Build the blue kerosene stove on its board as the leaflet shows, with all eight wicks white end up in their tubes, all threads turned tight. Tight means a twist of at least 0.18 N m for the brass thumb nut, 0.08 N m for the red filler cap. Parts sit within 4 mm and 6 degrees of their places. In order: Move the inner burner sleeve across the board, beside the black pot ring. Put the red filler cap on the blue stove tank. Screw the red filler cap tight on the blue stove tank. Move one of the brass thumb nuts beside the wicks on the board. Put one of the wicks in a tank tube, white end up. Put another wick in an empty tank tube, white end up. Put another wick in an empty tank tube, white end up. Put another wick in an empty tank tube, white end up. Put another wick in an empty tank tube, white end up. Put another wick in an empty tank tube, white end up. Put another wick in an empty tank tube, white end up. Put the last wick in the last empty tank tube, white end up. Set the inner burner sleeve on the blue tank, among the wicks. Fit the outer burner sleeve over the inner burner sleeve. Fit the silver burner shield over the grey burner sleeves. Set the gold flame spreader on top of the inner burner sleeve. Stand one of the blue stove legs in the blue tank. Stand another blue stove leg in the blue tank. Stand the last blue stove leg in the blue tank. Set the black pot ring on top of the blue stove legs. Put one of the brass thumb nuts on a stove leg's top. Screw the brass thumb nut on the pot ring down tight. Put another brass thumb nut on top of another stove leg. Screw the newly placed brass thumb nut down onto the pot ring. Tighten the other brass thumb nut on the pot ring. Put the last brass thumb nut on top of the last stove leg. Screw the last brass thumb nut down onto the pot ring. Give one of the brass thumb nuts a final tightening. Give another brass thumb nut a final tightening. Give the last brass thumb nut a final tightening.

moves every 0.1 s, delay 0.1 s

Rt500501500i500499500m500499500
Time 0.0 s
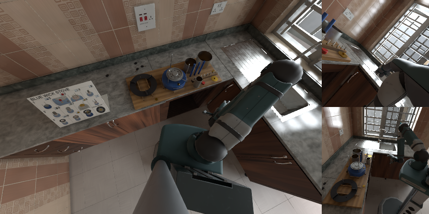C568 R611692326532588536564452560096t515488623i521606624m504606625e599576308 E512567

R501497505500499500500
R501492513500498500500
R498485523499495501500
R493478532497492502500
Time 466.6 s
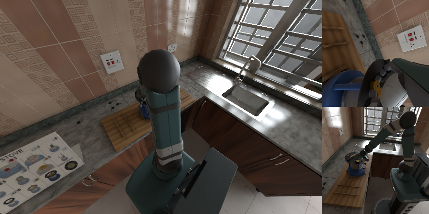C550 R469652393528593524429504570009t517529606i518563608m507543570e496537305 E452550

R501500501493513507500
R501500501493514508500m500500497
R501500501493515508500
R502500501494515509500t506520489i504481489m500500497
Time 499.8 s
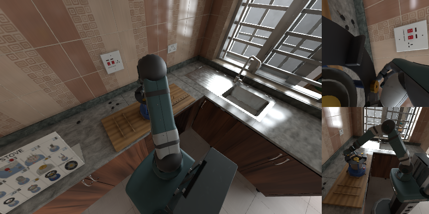C550 R465651436536582544420503560019t517523607i517571608m506543574e490551331 E452550

R500500500508493494500
R500500500506495496500
hold
hold
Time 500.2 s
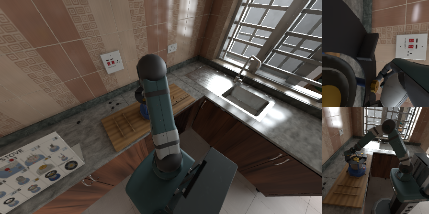C550 R466651436537573558414504551019t517523607i517571608m506543574e490550330 E452550

hold
Rt501505500i501495500
hold
Ri501495500
Ri500495500
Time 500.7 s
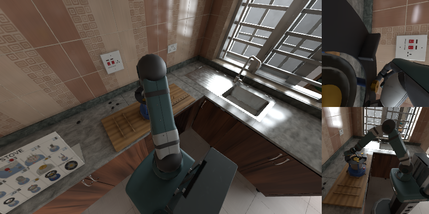C550 R466651436537572558414503551014t517526607i518567608m506543574e490550330 E452550

Rt499497500i500495500
Rt499500499i500497499
R500500500t501509496i502490495m500500497
Rt502517493i504484490
R500500500498501501500t502518492i504483489m500500497
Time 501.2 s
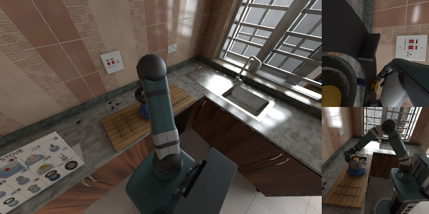C550 R466651436537572558414503551010t517528606i518563608m506544573e490550330 E452550

R500500499495504503500t502519491i502481489m500500497
R500502498491506505500t501520491m500500497
R500499500489509507500m500500497
R500499500488510508500m500500497
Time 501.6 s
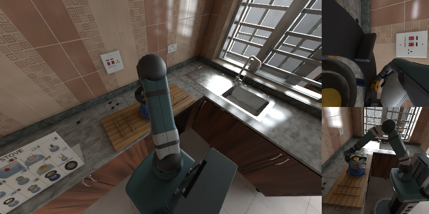C550 R465651436537579549417503556009t516529607i518562607m506544569e490551331 E452550

R500500500488511508500
R500500500489512508500t505520489m500500497
R501500500490513509500
R501500500490514509500m500500497
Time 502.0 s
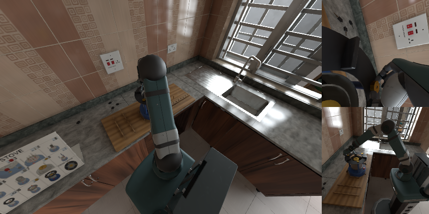C550 R465652435533588532425504567009t514529607i518562607m507544566e490552332 E452550

R501500500491514509500
R501500500492515509500
R501500500492515509500t508520488i504481490m500501499
R502500499493515509500
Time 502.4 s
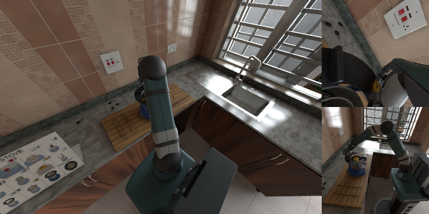C550 R464652435526595515440504580009t512529607i518562607m507544564e490553333 E452550

R502500499494516509500
R502500499494516509500
R503501499495516509500t512520487i504482490
R503501499496516509500
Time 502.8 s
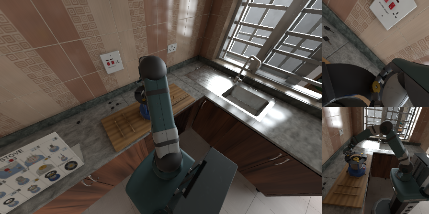C550 R464652434514599502458504591009t509530607i518562607m506545563e490554334 E452550

R504501498496517509500
R504501498496515509500
R505501499497513507500
R505502500498509505500
